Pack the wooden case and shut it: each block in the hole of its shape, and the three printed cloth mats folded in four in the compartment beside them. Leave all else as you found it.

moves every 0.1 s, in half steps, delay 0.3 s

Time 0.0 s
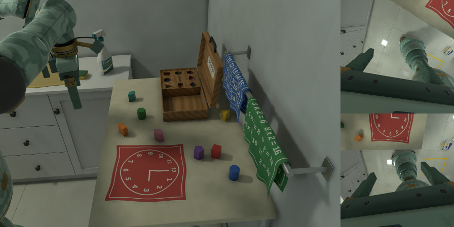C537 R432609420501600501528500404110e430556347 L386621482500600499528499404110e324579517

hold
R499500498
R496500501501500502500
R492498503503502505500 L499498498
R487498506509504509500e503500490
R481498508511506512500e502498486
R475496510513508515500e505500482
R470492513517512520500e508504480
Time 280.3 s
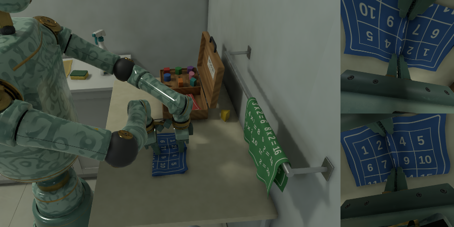C537 R483700453526597503510500400003e465626382 L505702457500600500491500600004e451634503

R498472501 L499472498
R500472503 L500474500
R500474500 L498474501
R500474500 L498472501
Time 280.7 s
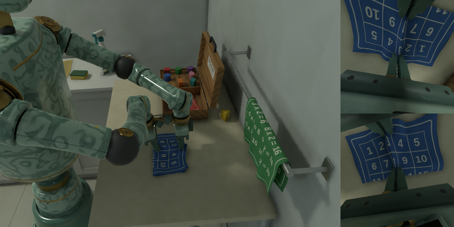C537 R483695452526597503510500400003e466623381 L505696457500600500491500600004e452633504

R500474500 L500472500
R500474500 L499474498
R498472501 L497474500
R498472501 L497472500
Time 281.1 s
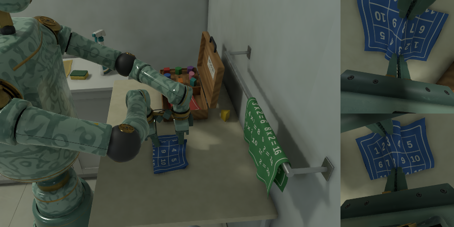C537 R483689453526597503510500400003e467620380 L505690457500600500491500600004e453631506

R500470500 L498470501
R500468500 L500468500
R499466498 L500466500
R502466499 L497466500
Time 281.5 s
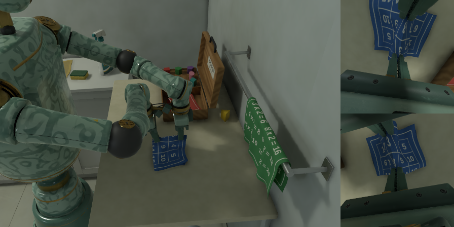C537 R483683453526597503510500400003e468616380 L505684457500600500491500600004e454628508

R500466500 L497466500
R500464500 L500464500
R502466499497498500500 L501466502498498501500
R503468500497494500500 L501468504498494501500
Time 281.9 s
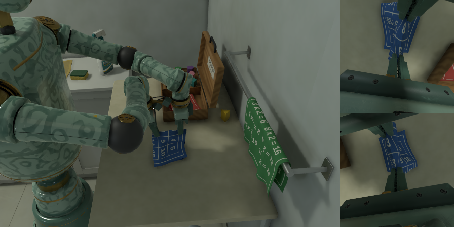C537 R483676453526597503510500400003e470612379 L505677457500600500491500600004e455625509

R506472501498488501500 L503470508498488501500
R512474499497484500500 L508474511497482502500
R518478497497478500500 L512478514495476503500
R520482498496472498500 L514482517495472503500
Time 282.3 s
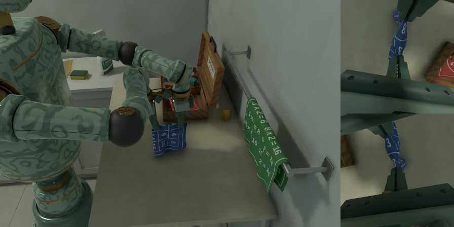C537 R484668453526597503513499401003e471606380 L505670457500600499487501599004e457621510

R522486499494468499500 L514484520494470502500
R523486498494468499500 L514484520494470502500
R523486498496468498500 L514486520492470503500
R523486498495470496500 L513486518492468503500
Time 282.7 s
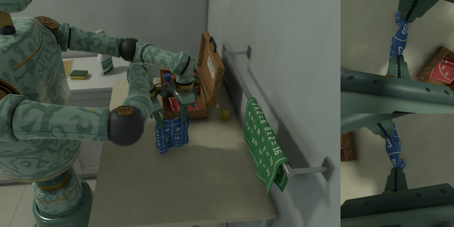C537 R488664452525597504531496405003e471604378 L508665461498600496469504595004e458618513

R524486500495470496500 L513486518494468502500
R523486501495468496500 L511488516493470500500
R524488500496468498500 L511488516493470500500
R526490502498468497500 L510488518493468500500
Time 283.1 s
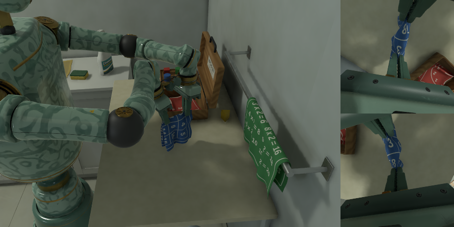C537 R493661452525597506553492415003e471604377 L511662465498599490447508584004e457616516

R527490500497468495500 L509488516493470500500
R526490502497468495500 L509490516494470499500
R527492503497470495500 L510490515494470499500
R529492504497470495500 L510490515493470497500
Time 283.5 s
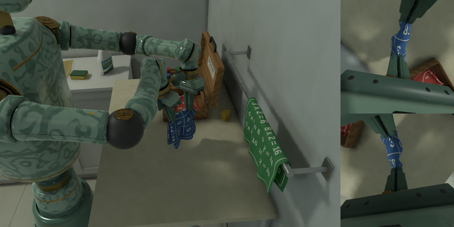C537 R499659452525596510571488431003e471605376 L514660469502599484429512569004e457615521

R529492504497468495500 L508492514493468497500
R528492505497468495500 L508494514493468497500
R528492505497468495500 L506494513493470497500
R528494505498468494500 L506494513493470497500
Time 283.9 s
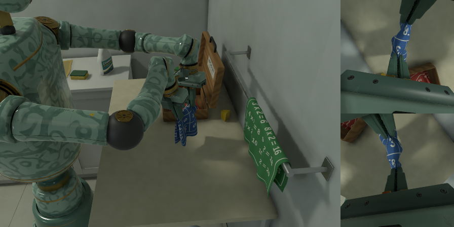C537 R505657453526596513585484450003e471606376 L516658472507598480415516550004e455614525

R529496507498468494500 L508494511493470497500
R529496507498470494500 L507496510495470496500
R529494507500470493500 L507496510495470496500
R529496507500468493500 L506496508495470496500
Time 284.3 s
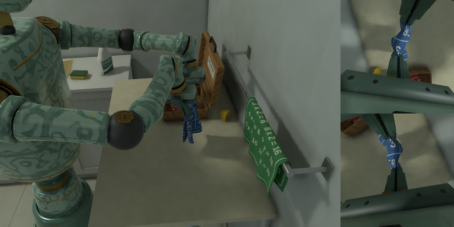C537 R512656454525595517594480473003e470607377 L518657475514596478406520527004e454615530

R527498508498472494500 L506498508495472496500
R522498507499476496500 L505498507497478495500
R515498507499484496500 L503498505498484497500
R510498503500490497500 L502498503499490498500
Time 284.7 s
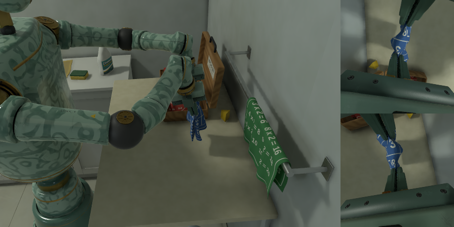C537 R519655456524594522597476495003e470609380 L520656477522595478403524505004e452615533

hold
R502498499500498500500 L498498501500498500500
hold
R497498500
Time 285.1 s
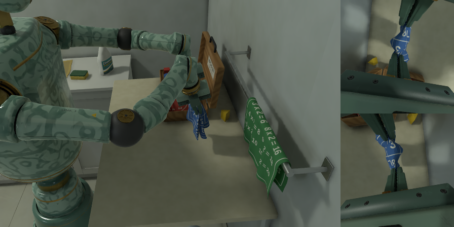C537 R522655457524594524596474506003e470609382 L520656478527594479404526494004e451616535

hold
hold
hold
hold
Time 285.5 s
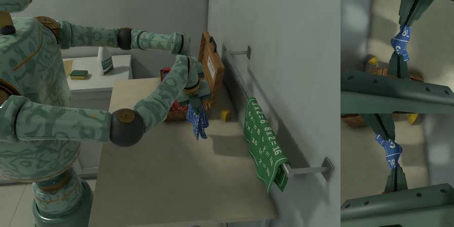C537 R522655457524594524596474507003e470609382 L520656478527594479404526493004e451616535

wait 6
B500502500
B500508500
B500518500
B500528500
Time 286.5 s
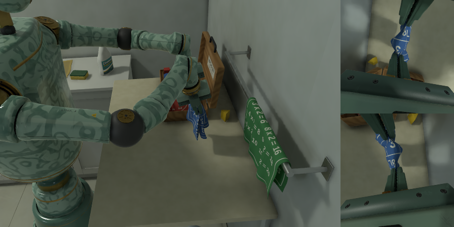C537 R522655457524594524596474506003e470609382 L520656478527594480404526493004e451616535

B500536500
B501543500
B501549499
B500552499
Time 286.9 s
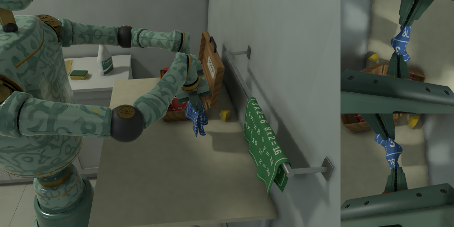C537 R521655463524594525596474506003e469609389 L520656485527594480404526493004e450616542

B500553499
B501553500
B501551500
B500547500
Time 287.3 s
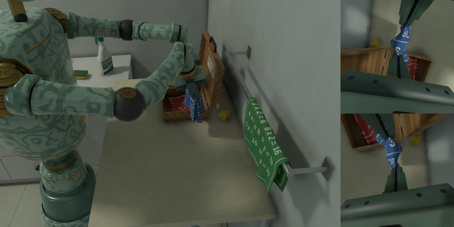C537 R520655484524594524596474506003e468609410 L519656506526594480404526494004e449616563

B500541499
L498498497 B500534499
B500525500
B500515500
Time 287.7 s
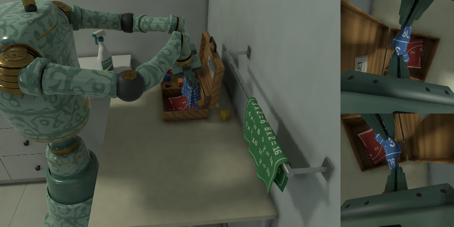C537 R518655507524594524596474506003e466609432 L517656529526594479404526494004e448616585

hold
hold
hold
hold
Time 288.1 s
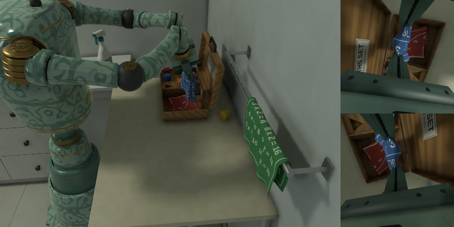C537 R517655519524594524596474506003e466609444 L516656540526594479404526494004e447616596

hold
hold
hold
hold
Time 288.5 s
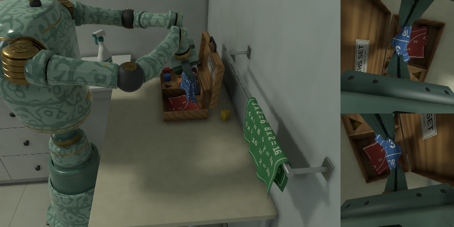C537 R517655518524594524596474506003e466609443 L516656539526594479404526494004e447616596

hold
hold
hold
hold
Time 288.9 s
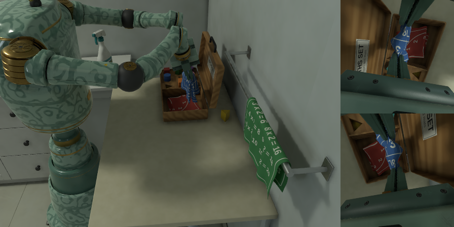C537 R517655518524594524596474506003e466609443 L516656539526594479404526494004e447616596

hold
hold
hold
hold
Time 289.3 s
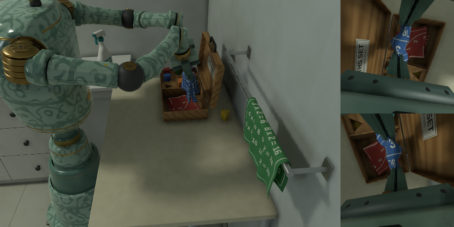C537 R517655518524594524596474506003e466609443 L516656539526594479404526494004e447616596

hold
hold
hold
hold
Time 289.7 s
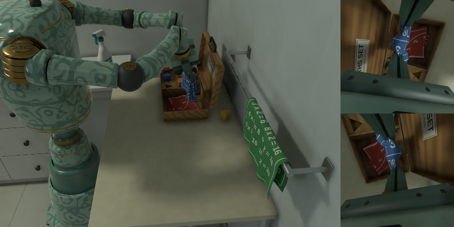C537 R517655518524594524596474506003e466609443 L516656540526594479404526494004e447616596

hold
hold
hold
R500502500 L500502500
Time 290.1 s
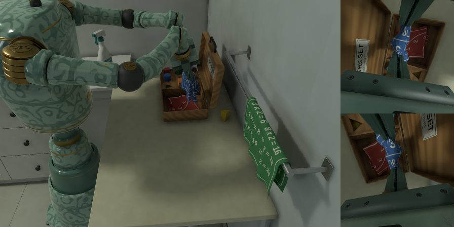C537 R517655518524594524596474506003e466609443 L516656540526594479404526494004e447616596

R503504500500500497500 L503504500500500497500
R507508503501500494500 L506508501501500494500
R510514503500498493500 L508512501500500493500
R512518504500498490500 L511516502500498490500
R512518504502500489500 L514518502499498488500
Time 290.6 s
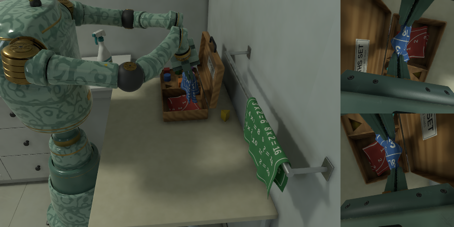C537 R518656518524594524596473506003e465609444 L517657540527594480404526494004e447616596

R514518502501500487500 L517518503499500488500
R517516503499500488500 L517516503501500487500
R520512503500500490500 L518510502501500487500
R520508501502500489500 L518508502500500490500
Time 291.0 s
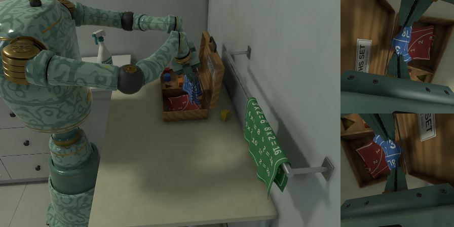C537 R521659519530592525594467506003e465612444 L519660540534592480406533493004e446619596

R520506501501500487500 L518508502500500490500
R518506502500498490500 L517506500502500489500
R511508502501498492500 L513506501500498490500
R506510501500500493500 L507510500500498493500
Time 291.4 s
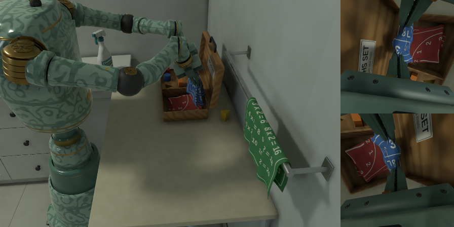C537 R525663519538589525591460506003e464614445 L523663541541589480409540494004e445622596

R499514498 L500514500499500496500
R493516500500500497500 L493516500500500497500
R490518500 L490516500500500497500
R487518499500500497500 L489518498
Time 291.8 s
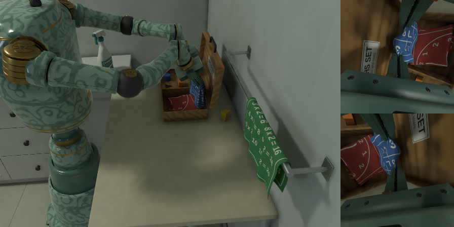C537 R528665520543586526588454506003e464616445 L527665541547586481412547494004e444624595

R486518498 L486518500499500498500
R483516497500500497500 L483516500
R480516499 L479518498500500497500
R477518499500500497500 L477518499
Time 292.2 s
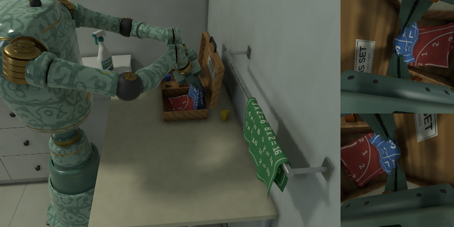C537 R526669520545585526588452506003e463619444 L525669541548586481412548494004e443626596

R474518498 L477516499500500497500
R474516498499500498500 L476518497
R474516498499500498500 L474516498500500497500
R474518498500500497500 L474516498500500497500
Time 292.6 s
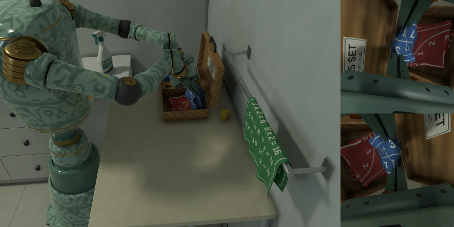C537 R522673519546585526587451506003e462622441 L521673541550585481413549494004e440629599

R474516498 L474516498500500497500
R476516497500500497500 L474516498
R476516497 L476518500500500497500
R474516498500500497500 L477516499
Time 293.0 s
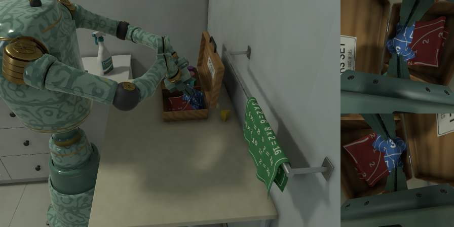C537 R517677519548584526586449506003e461625439 L515677540551584481414551494004e437632601

R474516498 L476516497500500497500
R477516499499500498500 L476516497
R477514499500500497500 L477514499500500497500
R477514499500498497500 L477512499499500496500
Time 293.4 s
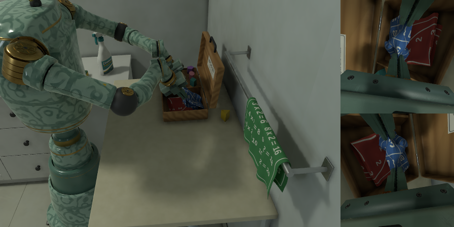C537 R512680519549583526585448505003e459628436 L510681540552583481415552494004e433634603

R477512499499500496500 L477514499
R477512499e497506495 L479514498
R479514498 L478514501500500497500
R479514498500498497500 L477512499
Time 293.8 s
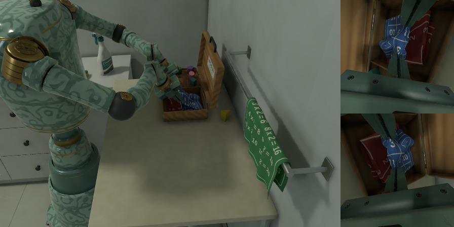C537 R507684518551582527584446506003e458631434 L505685539554582482416554494004e430637605

R477514499 L479512498500500497500
R477512499500500497500 L479514498500500497500
R480510499 L480512499
R483510500 L483510500499500498500
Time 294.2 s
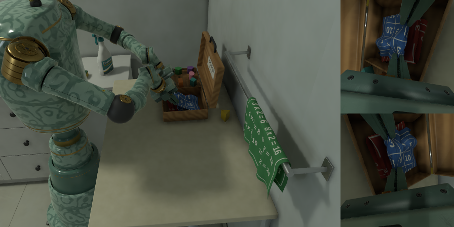C537 R502687518552581527583444506003e456633433 L500688539555581481417556494004e427639606

R487508499499500498500 L487506499
R493504497 L493504500
L497502500502500499500
R498500501
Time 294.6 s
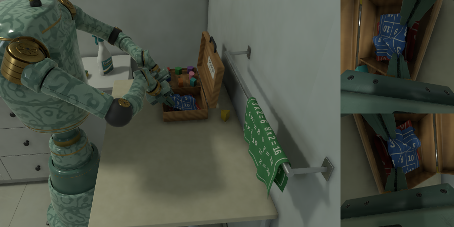C537 R498690518553580527582443506003e455635432 L496690539557580481418557494004e424641607

hold
hold
hold
hold
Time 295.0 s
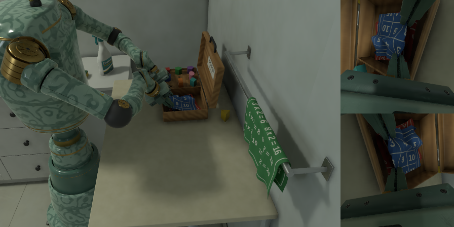C537 R497690517554580526582443506003e454636432 L495691539557580482418557495004e423642607

R500498500500500500510 L500498500500500500510
R500498500500500500505 L498498501500500500504
hold
R499498498 L499498498500500500505
R499498498500500500506 L499498498500500500507
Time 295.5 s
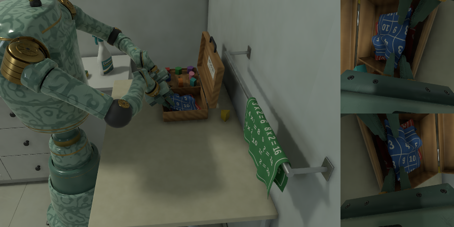C537 R497690518554580526582443506013e454636432 L495691539557580482418557495014e423642608

hold
L500498500500500500497
R498498501
R498498501502500499505 L500498500500500500507
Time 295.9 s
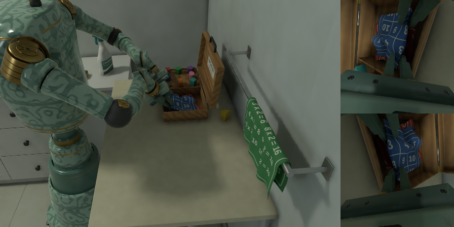C537 R497690517554580526582443506013e454636432 L495691539557580482418557495013e423642608

R497496500 L497498500
R496494498500500500500 L496496501
R495490496 L492490503
R492486496 L491486504
